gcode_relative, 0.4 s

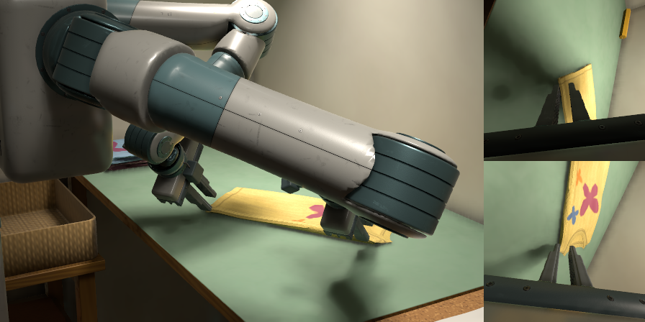R 571 -176 822, 62 43 -66, 54 37 75, 19. L 380 101 822, 61 42 -67, 54 38 75, 19. Base. Camera -209 -1188 1332, 44 85 -29, 89 -46 0

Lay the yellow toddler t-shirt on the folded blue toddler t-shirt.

T1 G91 G1 X-1.8 Y-0.6 Z0.9 A-0.1 B0.2 C0.0 S18.7
T2 G91 G1 X-1.8 Y-1.9 Z0.9
